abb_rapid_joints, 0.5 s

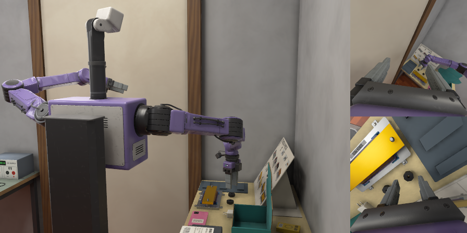R joints 75 56 82 70 66 80 -80, 557 -418 864, 0 0 -100, 95 -31 0, 50. L joints 146 69 53 115 132 35 -26, 533 151 1332, 54 -78 -32, -77 -61 20, 94. Torso joints 835. Base. Camera -1094 -721 1446, 93 34 -14, 34 -94 -1
T_ROB_R: MoveAbsJ [75.0,55.8,82.2,69.8,66.2,80.5,-80.4], vmax, fine, tool0;
T_ROB_R: g_MoveTo 49.5;
T_ROB_L: MoveAbsJ [146.4,69.3,52.7,115.1,132.0,34.8,-26.1], vmax, fine, tool0;
T_ROB_L: g_MoveTo 94.0;
Set_torso [834.9];
Set_base [0.0,0.0,0.0];

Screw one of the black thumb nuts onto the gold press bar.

T_ROB_R: MoveAbsJ [71.2,53.1,82.2,65.6,67.5,76.0,-80.0], vmax, fine, tool0;
T_ROB_L: MoveAbsJ [146.3,69.3,52.7,115.1,132.0,34.8,-26.1], vmax, fine, tool0;
